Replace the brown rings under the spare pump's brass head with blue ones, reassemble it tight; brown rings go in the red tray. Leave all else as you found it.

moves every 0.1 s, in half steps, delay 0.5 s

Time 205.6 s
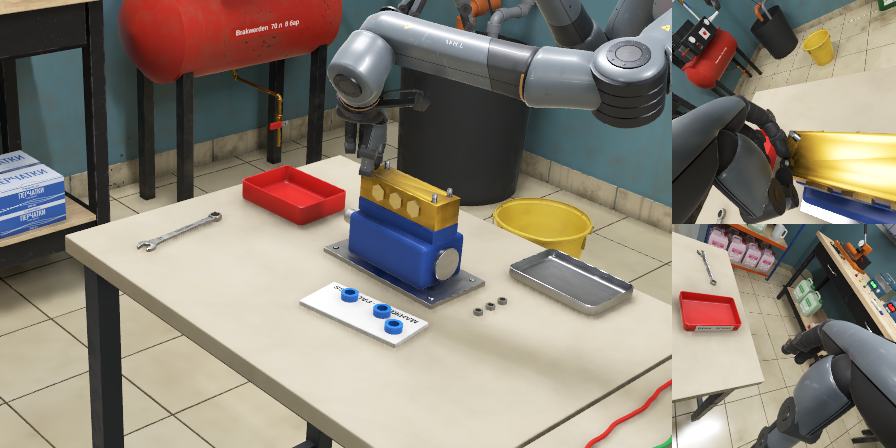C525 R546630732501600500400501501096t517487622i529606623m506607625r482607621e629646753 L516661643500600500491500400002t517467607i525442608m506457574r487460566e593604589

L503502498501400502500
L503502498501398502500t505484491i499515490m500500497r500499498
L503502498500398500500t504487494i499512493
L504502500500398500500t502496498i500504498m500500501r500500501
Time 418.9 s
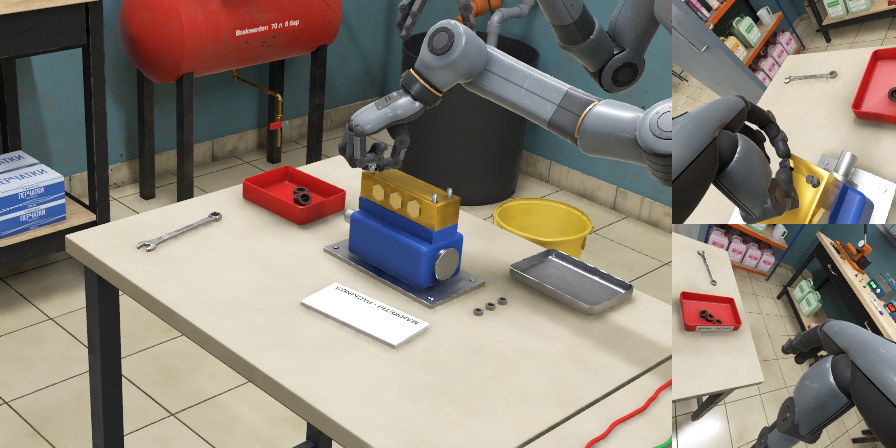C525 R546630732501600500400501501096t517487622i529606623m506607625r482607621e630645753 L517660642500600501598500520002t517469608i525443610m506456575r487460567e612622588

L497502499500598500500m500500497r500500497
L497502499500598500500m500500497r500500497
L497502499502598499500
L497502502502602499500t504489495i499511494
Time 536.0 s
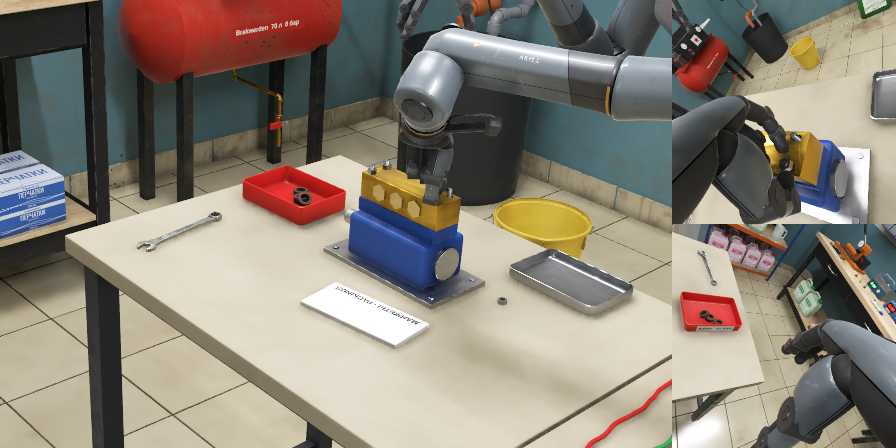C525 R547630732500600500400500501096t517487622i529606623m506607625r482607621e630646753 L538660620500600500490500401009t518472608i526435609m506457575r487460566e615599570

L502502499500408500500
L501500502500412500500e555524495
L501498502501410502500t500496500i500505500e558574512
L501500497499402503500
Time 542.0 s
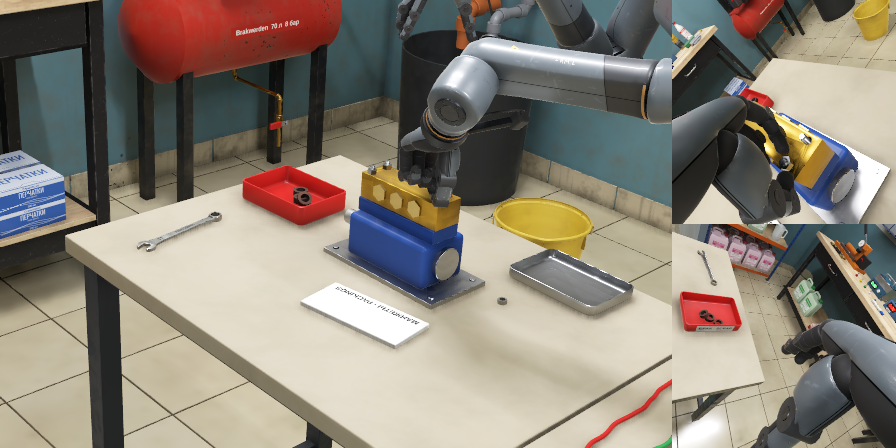C525 R546630732501600500400501501096t517487622i529606623m506607625r482607621e630646753 L538660619501600500533499405009t517472608i525436609m506457574r487460566e627596565

L502498499498400501500t500503500i500506500
L500498500498430501500t501497498i500505497r500500499
Lt502490494i499511492m500500497r500500497
L500502500500528500500t503483491i499515488
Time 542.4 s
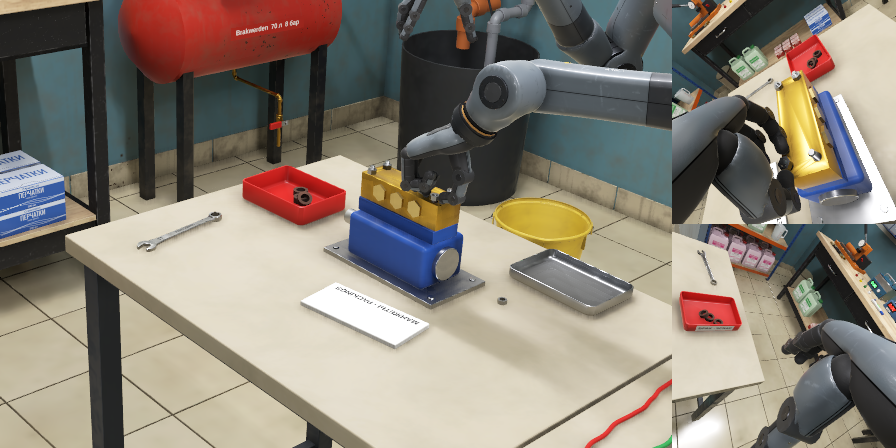C525 R546630732501600500400501501096t517487622i529606623m506607625r482607621e630646753 L539661619501600500589499455006t518470608i525438609m506457574r487460567e638600564

L500502500500574500500t502484492i499514491m500500497r500500497
L498502501500596500500t504482491i499516490m500500497r500500497
L498502501500602500500m500500497r500500497
L498502501500598500500t504482491m500500497r500500497
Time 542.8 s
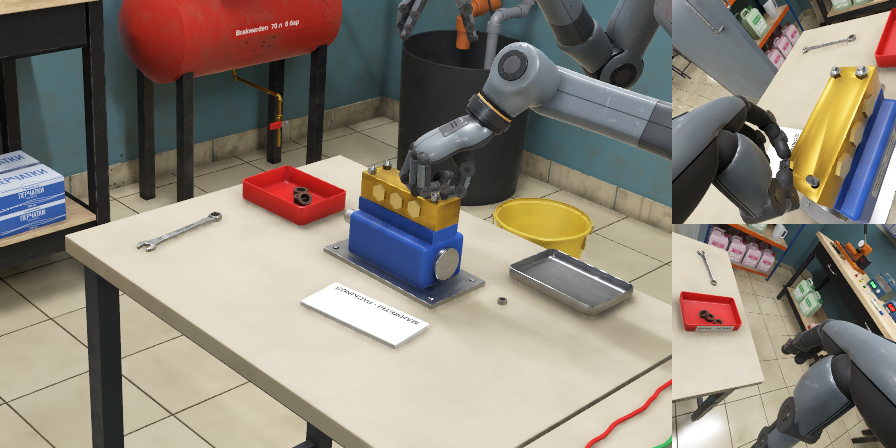C525 R546630732501600500400501501096t517487622i529606623m506607625r482607621e630646753 L539660619500600501598500519002t517469608i525443610m506457574r487460566e639617572

L499504498500592500500m500500497r500500497e457448491
L499504498500590500500
L497502499500592500500m500500497r500499498
L498502501502598499500t502490496i499510495m500500499r500500499
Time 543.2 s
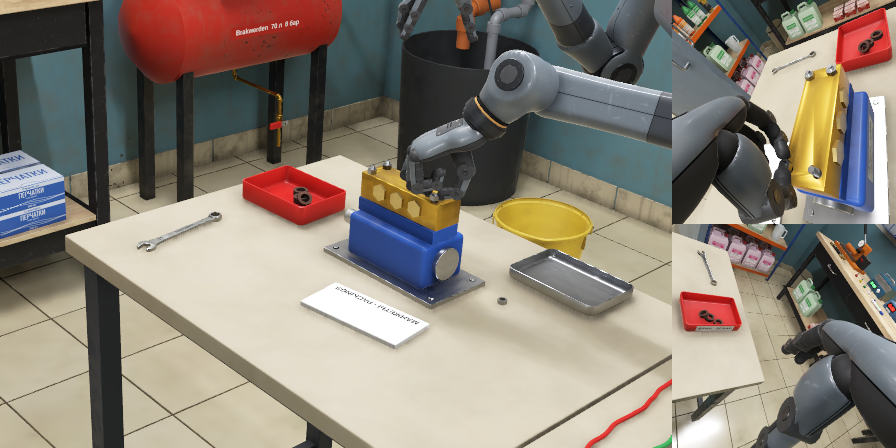C525 R547630732500600500400500501096t517487622i529606623m506607625r482607621e630646753 L539660619500600500597500477000t516467607i525444608m506457571r487460563e640607566

L498502501502600499500t500499500i500501500m500500501r500500501
L498502501503582501500t500501500i500499500
L498502501502546499500t500502500i500498500
L498502501500496500500t500503500i500498500
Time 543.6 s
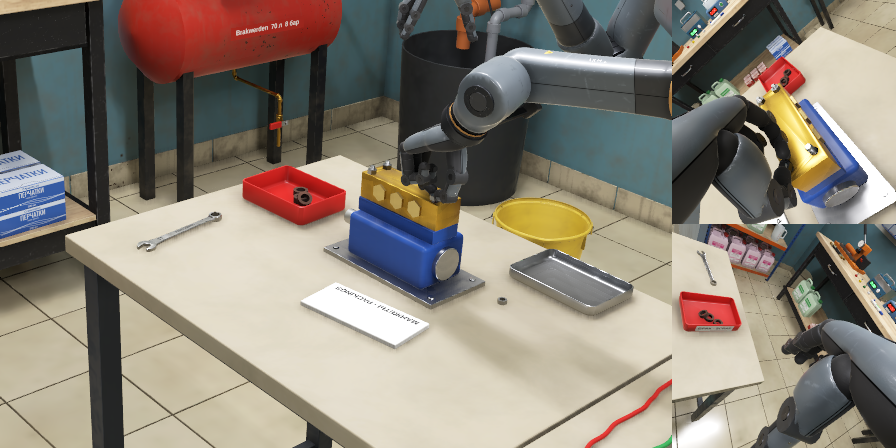C525 R547630732500600500400500501096t517487622i529606623m506607625r482607621e630646753 L539660619500600499560499420000t516467607i525444609m506456567r487460559e631595564

L499502498500444500500t500504500i500497500
L502500496500412500500t500506501i500495500m500500503r500500503
L502500496497404499500t501503501m500500505r500500505
L501500497498404501500t501500500m500500506r500500505
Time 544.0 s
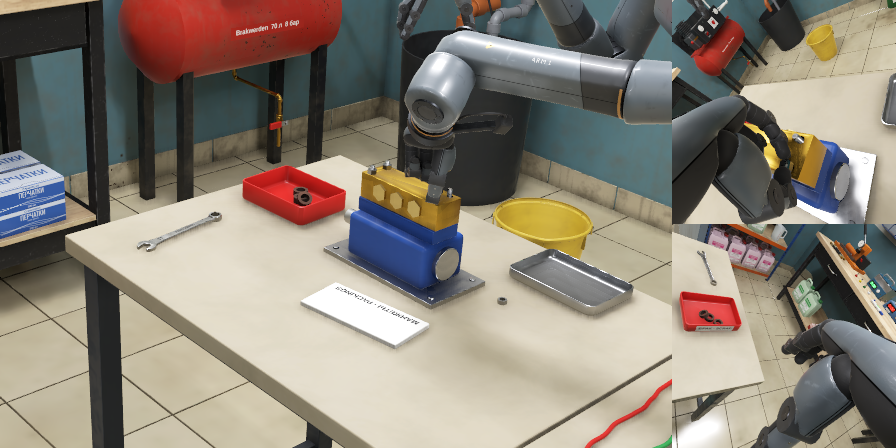C525 R546630732500600500400500501096t517487622i529606623m506607625r482607621e630646753 L539660620500600500497500400000t516467607i525443609m506457567r487460559e618600570

L500500500501408502500r500500504e558502488
L501498502501410502500t501497500i500503500m500500503r500500503e555538502
L502498499501406502500t500495500i499505500
L503498498499402503500
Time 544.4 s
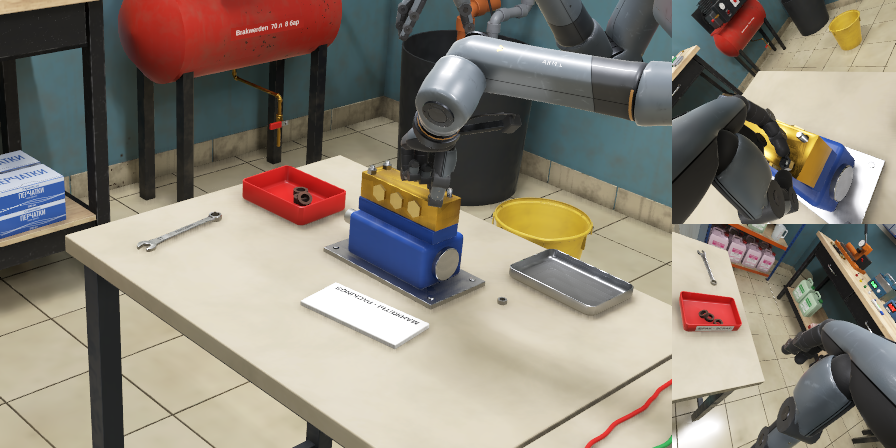C525 R546630732501600500400501501096t517487622i529606623m506607625r482607621e630646753 L538661619501600500527500404007t516471607i525439609m506457568r487460560e624598566

L502498499498398501500i500505500
L502498499498402501500t500498500
L500498500498438501500t501500499i500504498
L500500500498482501500t502492495i499509493m500500498r500500498
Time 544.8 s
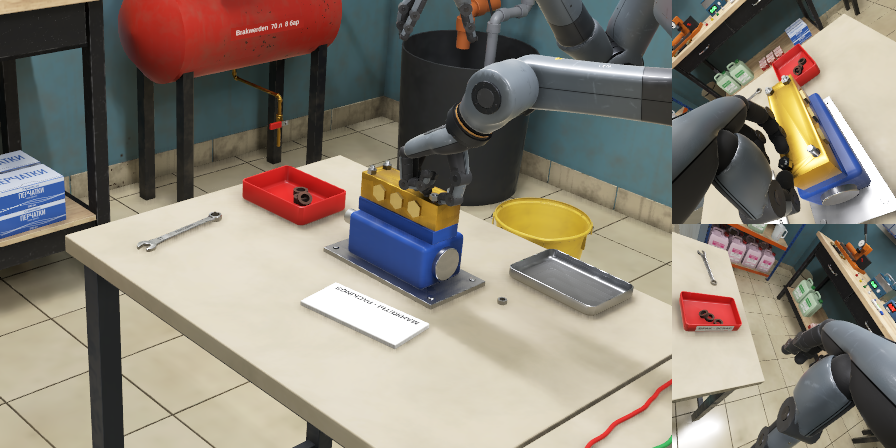C525 R546630732501600500400501501096t517487622i529606623m506607625r482607621e630646753 L539661619501600500582499443008t517471607i525437609m506457574r487460566e636598564

L497500499498538501500t503485492i499514490m500500497r500500497
L498502501500580500500t502489495i499510494
L498502501500598500500t502492497i500507496m500500497r500500497
L498502501500600500500t502490495i499509494m500500497r500500497
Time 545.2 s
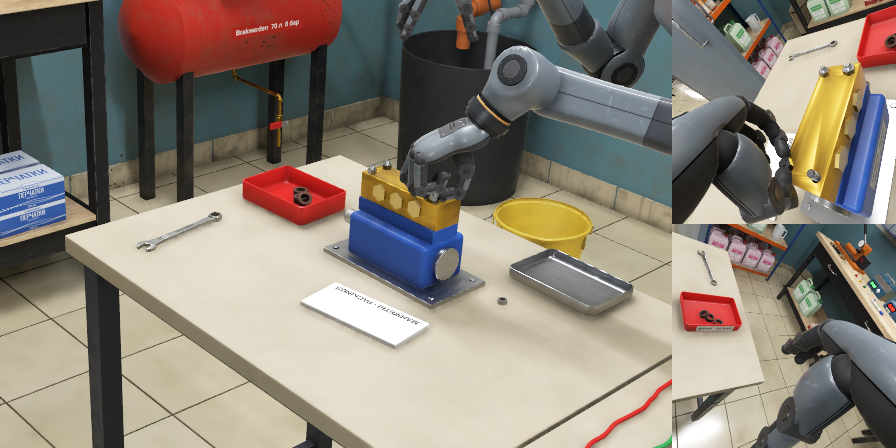C525 R547630732501600500400501501096t517487622i529606623m506607625r482607621e630646753 L539661619501600501600499503002t517467608i525442610m506457575r487460567e640615571

L498502501500596500500t503488494i499511493m500500497
L498502501502590499500t503486493i499513492m500500497r500500497e455454492
L498502501502590499500t503484492i499515491m500500497
L498502501500594500500i499515490m500500497r500500497
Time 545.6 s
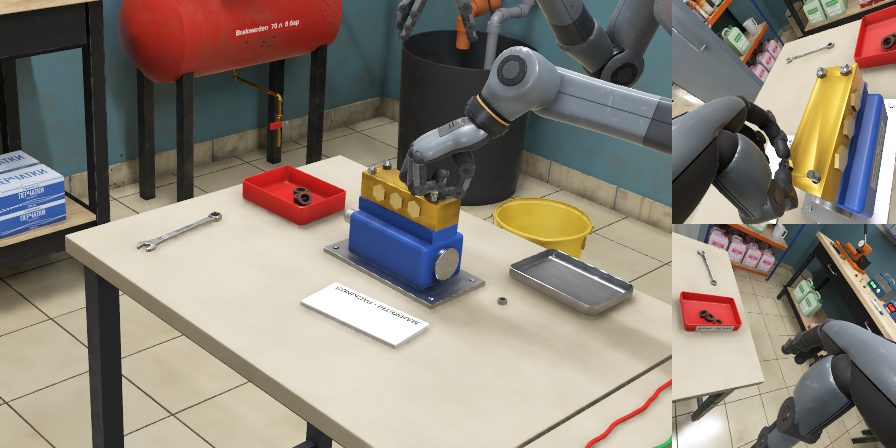C525 R547630732500600500400500501096t517487622i529606623m506607625r482607621e630646753 L539660619500600500600500492002t517468607i525443609m506457572r487460564e640611569

L498500501501600502500t501492497i499508496m500500499r500500499
L499500503503602501500t500501500i500500499m500500502r500500502
L499500503502576499500i500499500
L498500501500536500500t500503500i500498500
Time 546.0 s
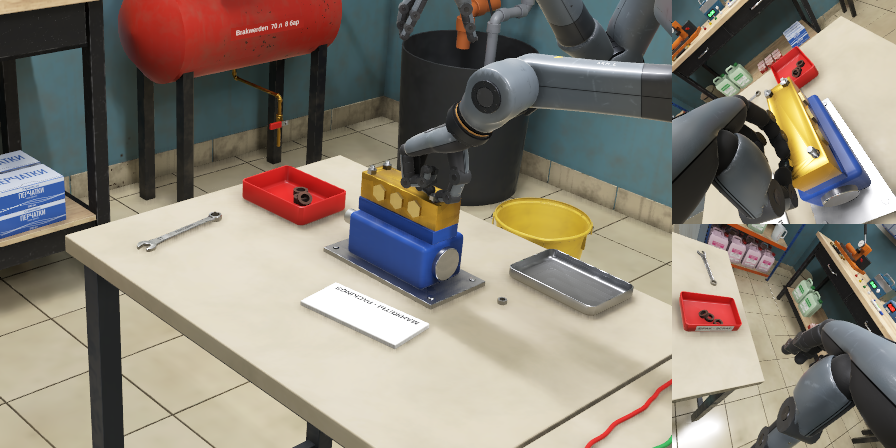C525 R547630732500600500400500501096t517487622i529606623m506607625r482607621e630646753 L539660619501600500570499429002t517468607i525443609m506457569r487460561e633595563

L500500500500512500500t500503500i500497500
Lt500504500i500496500
Lt500502500
Li500497500m500500503r500500502
